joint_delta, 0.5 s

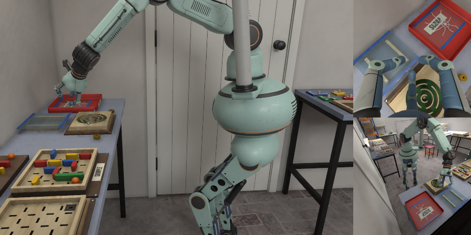R joints -40 53 78 -71 40 -130, 588 347 105, 63 -18 -76, -59 -74 -32, 34, tips 0 -25 146, 22 12 146, -21 13 146. Torso joints 268. Base. Camera -327 1221 457, 41 -85 -34, -90 -44 2

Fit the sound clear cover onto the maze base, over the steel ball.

R396607330561614488501t500500500i500500500m500500500 B500500500
